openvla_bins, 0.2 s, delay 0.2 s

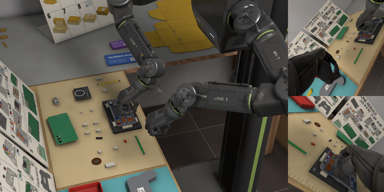R -58 66 1620, 0 79 61, -97 16 -20, 0, tips 14 34 90, 16 43 90, 6 36 58, -8 34 52, -17 33 47. L 39 121 1407, 0 79 61, 100 5 -7, 0, tips 14 -34 90, 16 -42 91, 6 -38 53, -8 -36 47, -18 -35 43. Base. Camera 1084, 0 -79 -61

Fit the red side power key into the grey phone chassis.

124 146 107 127 117 118 11 128 128 128 128 128 128 128 128 128 128 128 129 128 128 128 128 128 128 128 128 128 0 128 128 128 128 128 128 128 128 128 128 128 128 128 128 128 128 128 128
